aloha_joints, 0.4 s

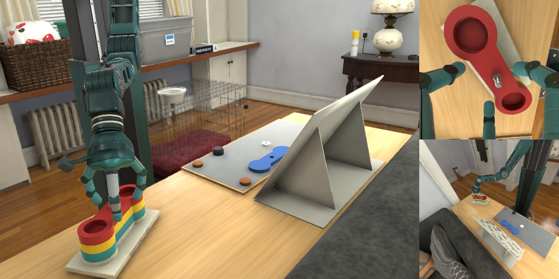R joints 45 29 62 6 -53 166, 457 -368 104, -4 -2 -100, -83 56 2, 77, tips 0 -47 152, 41 23 152, -41 23 152. Torso joints 752. Base. Camera 1026 -680 490, -63 67 -38, 74 67 -5
[0.781, 0.506, 1.086, 0.112, -0.916, 2.900, 0.52, 0.000, -0.047, 0.152, 0.041, 0.023, 0.152, -0.041, 0.023, 0.152, 0.752, 0.000, 0.000, 0.000]

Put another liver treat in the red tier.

[0.729, 0.282, 1.517, 0.150, -0.983, 2.551, 0.52, 0.000, -0.047, 0.152, 0.040, 0.023, 0.153, -0.040, 0.023, 0.152, 0.752, 0.000, 0.000, 0.000]
